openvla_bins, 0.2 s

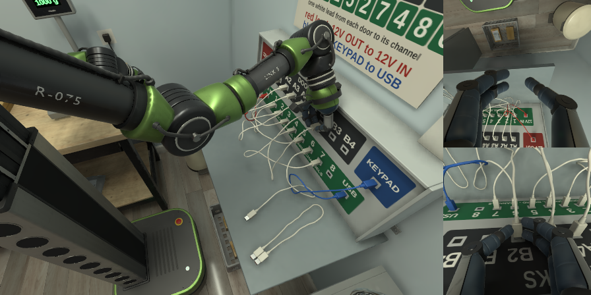R 275 -67 617, 22 52 82, -39 -73 56, 10, tips 0 -14 144, 12 14 145, -12 14 146. L -247 -162 796, 42 56 72, -10 -76 64, 24, tips 0 21 146, 12 -20 146, -12 -20 146. Base. Camera 657, -5 -64 -76

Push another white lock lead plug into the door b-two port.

133 126 129 128 128 128 0 128 132 126 128 125 126 128 125 126 128 128 128 128 128 128 49 128 128 128 128 128 128 128 128 128 128 128 128
